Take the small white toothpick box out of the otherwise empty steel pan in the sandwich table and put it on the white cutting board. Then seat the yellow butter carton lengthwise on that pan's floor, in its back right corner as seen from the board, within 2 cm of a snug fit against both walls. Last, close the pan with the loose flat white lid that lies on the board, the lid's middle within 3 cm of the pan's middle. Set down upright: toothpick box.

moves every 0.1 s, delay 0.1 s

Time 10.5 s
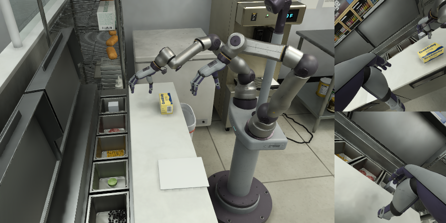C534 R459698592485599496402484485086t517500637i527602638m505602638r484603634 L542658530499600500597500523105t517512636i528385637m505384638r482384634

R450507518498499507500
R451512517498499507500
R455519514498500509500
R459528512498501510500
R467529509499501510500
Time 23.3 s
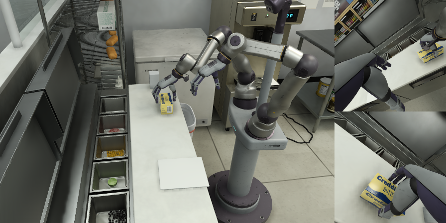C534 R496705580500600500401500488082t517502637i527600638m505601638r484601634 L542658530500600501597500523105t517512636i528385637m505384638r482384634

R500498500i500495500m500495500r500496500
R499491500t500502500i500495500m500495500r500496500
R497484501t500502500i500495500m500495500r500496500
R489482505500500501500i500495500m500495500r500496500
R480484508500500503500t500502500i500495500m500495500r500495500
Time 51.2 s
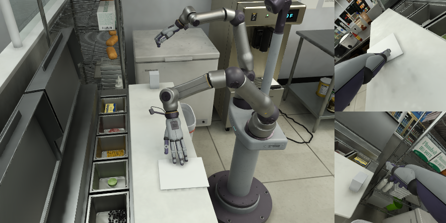C534 R498663669489599500401489501000t570606588i527598626m505603633r484596628 L502718492497599511472488595032t561386581i533347612m505327607r478345613

L508502525503509500500m500501501r500503503
L511503533502511500500r500503503
L513503539502514501500i500504504m500501502r500503503
L515502542503516500500i500504504m500503504r500503503
L515502542503517500500i500504504r500503503
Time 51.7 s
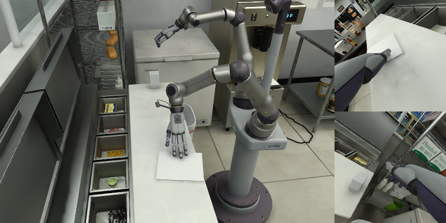C534 R498663669490599500401490501000t570606588i527598626m506603633r484596628 L507718506499599511490489599032t561386581i533347612m506327607r478345612

L514503541503517500500i500504504m500501501r500503503
L514503541503517500500i500503503r500503502
L514503541503517500500i500503503r500503503
L513503538503516499500m500502502r500503503
L512503537503517499500i500504504m500503503r500503503
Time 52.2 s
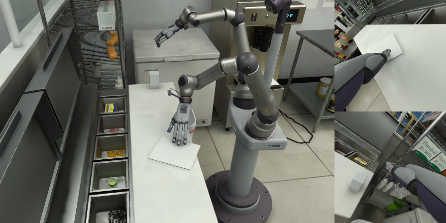C534 R498663669490599500401490501000t570606588i527598626m505603633r484596628 L514718528502599511521489597032t561386581i533347612m506329609r478346612

L511503536503517499500i500504504m500503504r500503503
L511502536503517499500i500504504r500503502
L510503535503517499500i500504504r499502502
L508503533503517499500i500503503r499502502
L507503532503518498500i501503503r499501501
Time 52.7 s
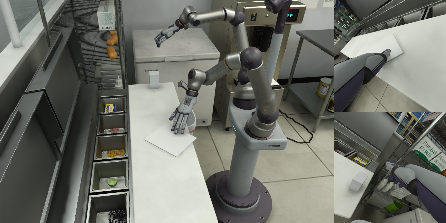C534 R498663669489599500401489501000t570606588i527598626m506603633r484596628 L520718547506599509550489586031t561386581i533347613m505330611r479346613

L506503532503518498500i501504503m500501501r499502502
L504503531503517498500i501504504m500500499r499502501
L503503530503518498500i501504504m500499498r499501501
L502503528503518498500i501504504m500500499r499501501
L501503528502518498500i501504504m500501501r499501502
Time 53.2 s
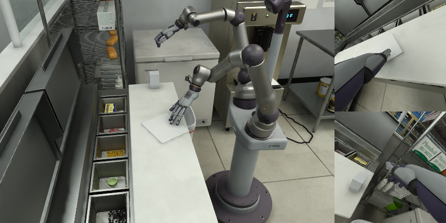C534 R498663669489599500401489501000t570606588i527598626m506603633r484596628 L523718563509599507574489566031t561386581i533347612m505329609r478346613

L498503527502518497500i501504504m500502503r499502502
L497503526502518497500i501504504r499502501
L495504525502518498500i501504504m500502503r499501501
L493504524502518498500i501504504m500502503r499501501
L491504523502518497500i501504504r499500500
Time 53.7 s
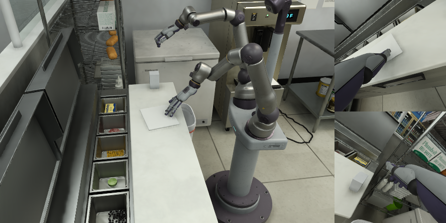C534 R498663669489599500401489501000t570606588i527598626m505603633r484596628 L521718577511599504591489540031t561386581i533347613m506330611r479347614

L490504523502518496500i501504503r499501500
L488504522502518497500i501504503m500501501r499500500
L486505520501518497500i501504504m500499498r499500500
L485505517501517497500i501504504m500498497r499500500
L487504515501515497500i501504504r499501501
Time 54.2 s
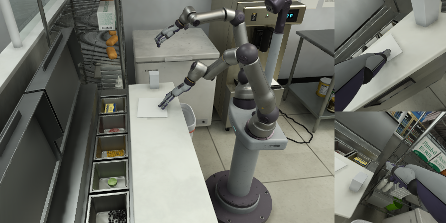C534 R498663669489599500401489501000t570606588i527598626m506603633r484596628 L515718588511599500599489510031t561386581i533347613m506330610r478346613

L490504511501511497500i501505504m500500499r499501501
L492505508500508497500i501504504m500501502r499501501
L496505504500505497500i501504504r498500500
Li501504504m500501502r498500500
Li501504504m500500499r498501501
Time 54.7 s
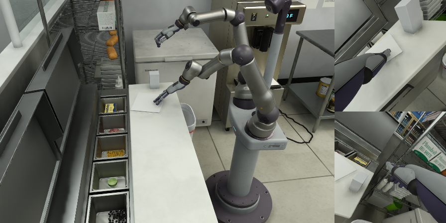C534 R498663669489599500401489501000t570606588i527598626m506603633r484596628 L509718593511599499599489493031t561386581i533347613m506329609r478346613

Li501504504m500498497r498501501
L500505501i502504504r498501501
L495505506500499497500i502504503m500501501r498501501
L488505511500497497500i502503502m500502503r498501500
L481505515500496496500i502502502r498501500
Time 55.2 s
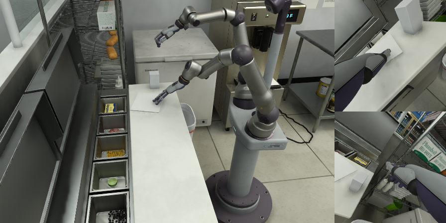C534 R498663669489599500401489501000t570606588i527598626m506603633r484596628 L508717594511599500599489494031t561386581i533349614m505328608r478346613

L476505519499494497500i502502502r498501501
L475505521499493497500i502502502r498501501
L475505521500493497500i502502502m500499498r498501502
L475505521500493497500i502501501r498502502
L475505520499493497500i502501501r498502502
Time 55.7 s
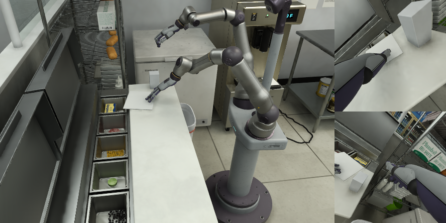C534 R498663669489599500401489501000t570606588i527598626m506603633r484596628 L495717604511599502599488506031t561386581i533349614m505329610r478346613

L475505518499494497500i502501501m500501502r498502502
L475505516500494497500i502501501r498502501
L476505514500494497500i502501501r498502501
L476505512500495497500i502501501m500500499r498502501
L477505511500496498500i502501501m500498497r498502502
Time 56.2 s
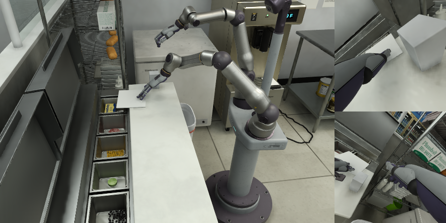C534 R498663669489599500401489501000t570606588i527598626m505603633r484596628 L481718613512599503598488518031t561386581i533348614m506329610r478346613

L480504509500496498500i502501501r497501501
L487502506500497497500i503502501m500498497r497501501
L495499502i503501501m500499499r497501501
L499496501i503501501r497501501
L500493500i500501501m500501501r500503503
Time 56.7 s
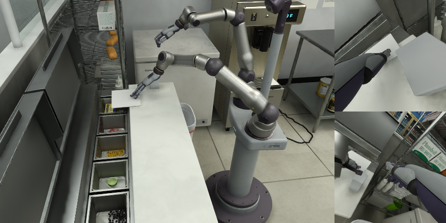C534 R498663669489599500401489501000t570606588i527598626m505603633r484596628 L472717617512599503596487524032t561386581i533348614m506326606r479347614

L500490500i500501501
L500489500m500501502
L501490501m500503503
L501490500
L501491499500501500500m500501502
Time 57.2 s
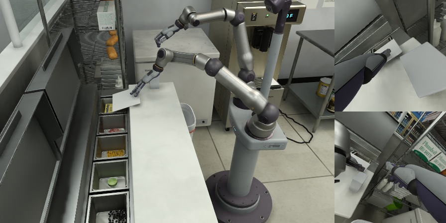C534 R497663669489599500401489501000t570606588i527598626m505603633r484596628 L472712617514599503596486524031t561386581i532349615m505328609r479349616

L503494498500503500500
L507496496500506500500
L510498494500509500500m500499499
L512499493501510500500m500498497
L514499493501511500500
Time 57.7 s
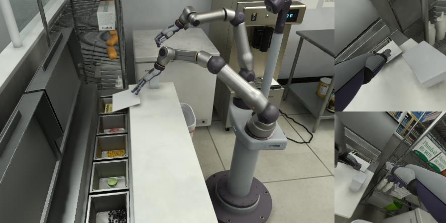C534 R498663669489599500401489501000t570606588i527598626m506603633r484596628 L475709616514599502598486515030t561386581i532349615m505329610r479349617

L514499493500511500500
L514499493500511501500
L514499492500511500500
L514498492500512500500
L513499493500512500500
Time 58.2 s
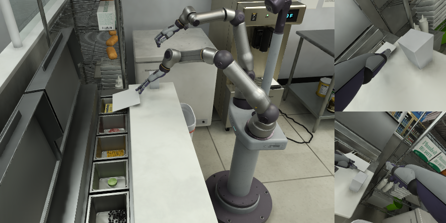C534 R498663669489599500401489501000t570606588i527598626m506603633r484596628 L483709612513599499599487494031t561386581i532349615m506327608r479349617

L513499493500511500500
L511499494501509500500
L508499496501507500500
L504500498
hold
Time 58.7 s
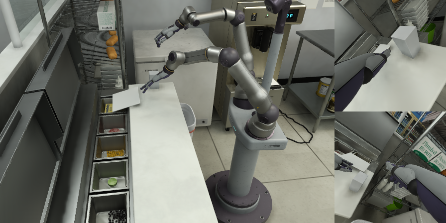C534 R498663669489599500401489501000t570606588i527598626m505603633r484596628 L489708608512599497596488476031t561386581i532349615m506327608r479349617

hold
hold
Li501492491m500501502r499491491
hold
hold
Li500497496r500497496
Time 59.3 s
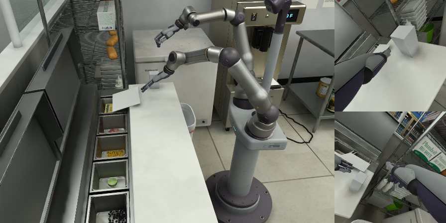C534 R498663669489599500401489501000t570606588i527598626m505603633r484596628 L489708608512599497596488475034t561386581i533342607m506328609r478342609

Lr500498497
Li500500499r500499498
hold
hold
hold
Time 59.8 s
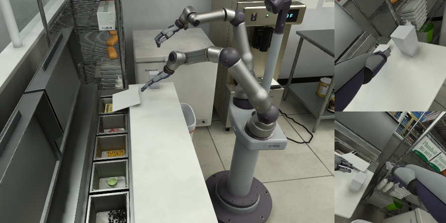C534 R498663669489599500401489501000t570606588i527598626m505603633r484596628 L489708608512599497596488475034t561386581i533341605m505329609r478340606

L500508502
L500516504500501500500
L498519504
L495517503
L489512501
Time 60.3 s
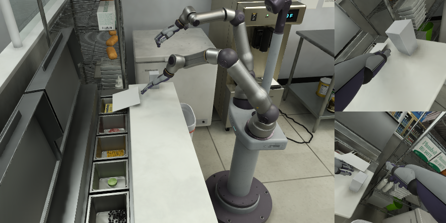C534 R498663669489599500401489501000t570606588i527598626m506603633r484596628 L488714610512599497596488474034t561386581i533341605m505329609r478340606

L485507499
L484505498
L484504498
L484504498
L484503498
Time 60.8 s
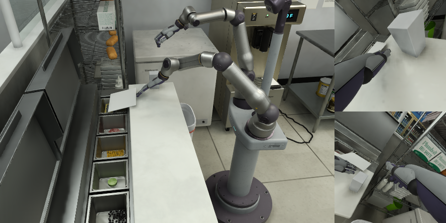C534 R498663669489599500401489501000t570606588i527598626m505603633r484596628 L480718609512599497596488474034t561386581i533341605m506329609r478340606

L484502498
L484501498
L485501499
L487501499
L490501498
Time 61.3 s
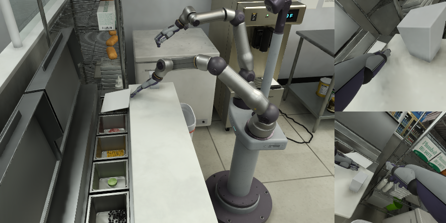C534 R498663669489599500401489501000t570606588i527598626m506603633r484596628 L472719608511599497596488474034t561386581i533341605m505328609r478340606

L492501498
L493501499m500501501
L493501500
L493502499m500501500
L494502499m500502502
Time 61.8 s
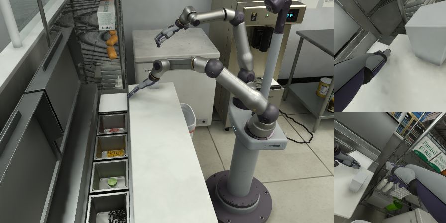C534 R498663669489599500401489501000t570606588i527598626m506603633r484596628 L467719607511599497596489474034t561386581i533341605m506329609r478340606

L496501500m500503503
Lm500503503
Lm500503503
Lm500503503
L501499500
L504492499
